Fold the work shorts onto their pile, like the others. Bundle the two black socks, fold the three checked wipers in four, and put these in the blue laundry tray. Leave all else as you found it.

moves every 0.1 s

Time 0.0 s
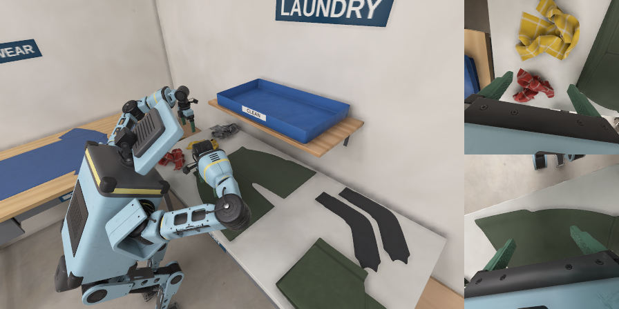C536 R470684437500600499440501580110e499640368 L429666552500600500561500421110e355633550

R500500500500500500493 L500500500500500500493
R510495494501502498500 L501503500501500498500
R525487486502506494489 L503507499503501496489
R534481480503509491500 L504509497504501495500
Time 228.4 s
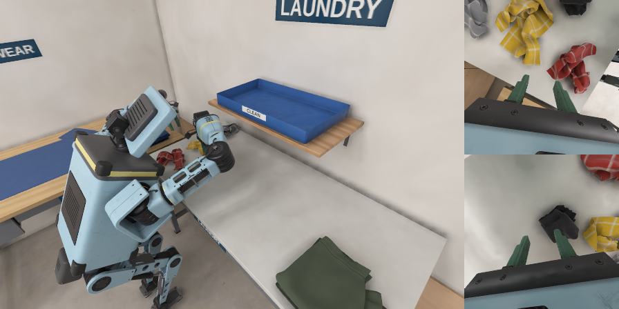C536 R462681498500600499444501583049e487629426 L404675569529594483448500415049e319652561

R522500476500504500500e514498473 L531500484500504500500 B499515519
R523499475500504500500e514499472 L532499483500504499500 B499516520
R523500475500504501500 L533500483500504499500 B499516521
R523500475500504500500 L533500483500504500500 B499516521
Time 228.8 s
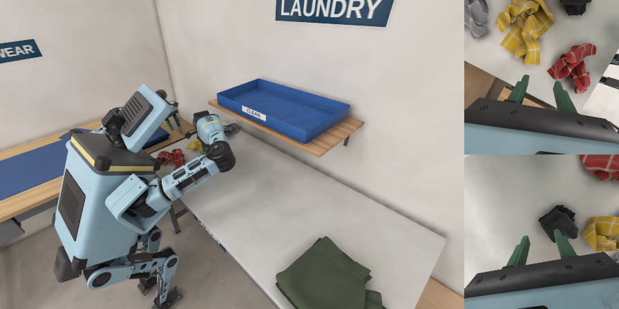C536 R462680498499600500444500583049e488629426 L404675570529594482448500415049e317650565

R524501474499504500500 L534500482500504500500 B499516521
R524500475500504500500 L533500483500504500500 B499516521
R523500476500504500500 L532500483500504500500 B498515521
R521500477500504500500 L531500484500504500500e527496499 B498515520
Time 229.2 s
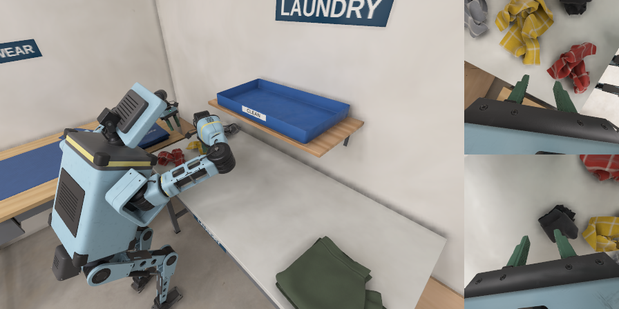C536 R462681499500600500444500583049e488631427 L403675569529594482448500415049e317650567

R521499477500504500500e508500473 L530499485500504499500e526495499 B499514519
R520500478500503500500 L528500486500503500500 B499513517
R519500481499503500500 L526501487500503500500 B499512516
R517500482499503500500 L523500487500503500500 B499511515
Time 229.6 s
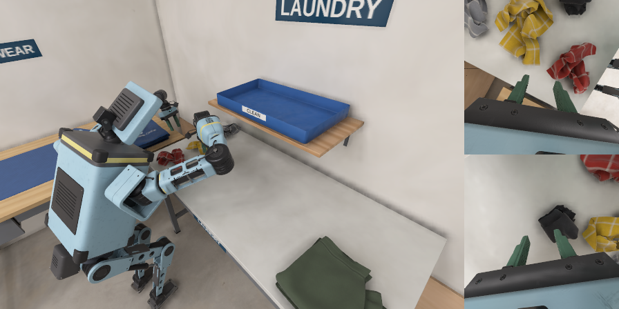C536 R462681498499600499444500583049e486632426 L403675569529594482448500415049e316649567

R514500485500503500500 L520499490500502500500 B500510513
R512500488 L517500492500502500500 B500509511
R510500490500501500500 L514500493 B499507509
R507500492500501500500 L510500495500501499500 B499505507
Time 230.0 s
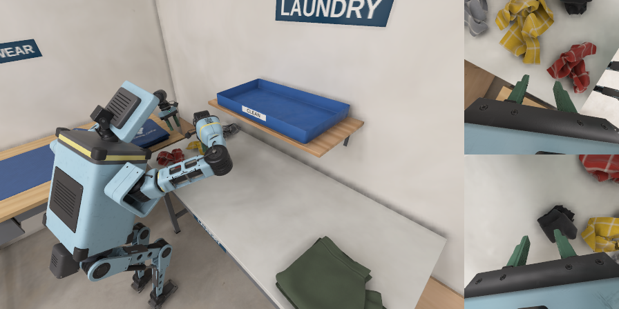C536 R462681499499600499444500583049e485634427 L403675570529594482448500414049e315648568

R505500494500501500500 L507499496 B500503504
R503500497 L504500498500501500500
hold
hold
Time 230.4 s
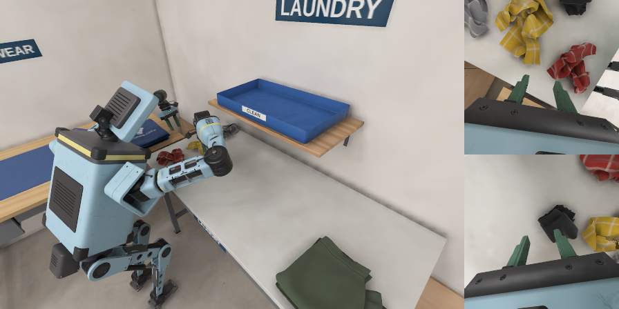C536 R462681499499600499444500583049e485634426 L403675570529594482448500415049e315648567

hold
hold
hold
hold
R493500499500507500500 L500502499502501501500
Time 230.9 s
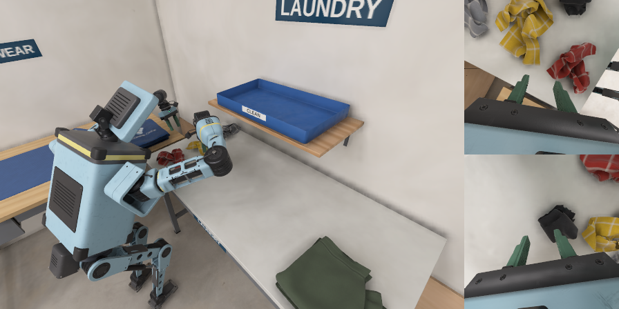C536 R462680499499600499444500583049e485634426 L403675570529594482448500415049e315648567

R486501498500514500497 L500504499503502503497
R484501498500517500500 L500505498504502504500
R484502499500517500500 L500505499504502503500
R484502499500517500500 L500505498504503503500
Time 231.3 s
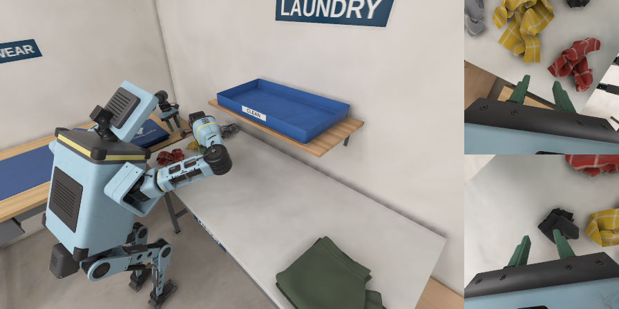C536 R456681498500600500465500594046e484633428 L403677569525596487445502416046e317648567

R484502499500517500500 L500506498504503503500
R485502499500517501500 L500506498504502503500
R485502499500517501497e497494505 L500505498504502504500
R485503500500517500500 L500505498504503504497
